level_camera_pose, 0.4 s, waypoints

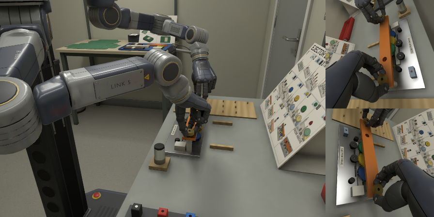R 67 344 600, 0 100 0, 73 0 68, 17, tips 11 31 124, 25 61 125, 6 64 125, -10 43 56, -22 42 51. L 127 345 831, 0 100 0, -14 0 99, 17, tips 19 -32 123, 24 -66 126, 5 -62 124, -10 -43 56, -22 -42 51. Base. Camera 426, -1 42 91, 100 2 0
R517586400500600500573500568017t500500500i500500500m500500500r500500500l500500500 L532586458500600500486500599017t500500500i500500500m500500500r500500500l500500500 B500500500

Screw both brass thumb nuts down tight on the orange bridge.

R517586400500600500599500511002t509524491i498490496m500487495 L531586457499600499553501585002t497479492i497516495m500508497l501500501
